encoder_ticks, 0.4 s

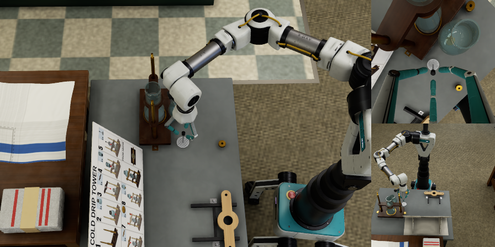R joints 83 34 -84 81 -99 88 31, 598 -113 103, 0 0 -100, -96 -26 0, 34, tips 0 -23 200, 20 12 199, -20 12 200. Torso joints 306. Camera 561 590 1614, 2 -44 -90, -99 -10 3
2995,2433,1089,2965,916,3053,2403,34,0,-23,200,20,12,199,-20,12,200,306

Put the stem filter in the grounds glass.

2986,2433,1086,2963,910,3042,2402,34,0,-23,199,21,12,199,-20,12,199,306
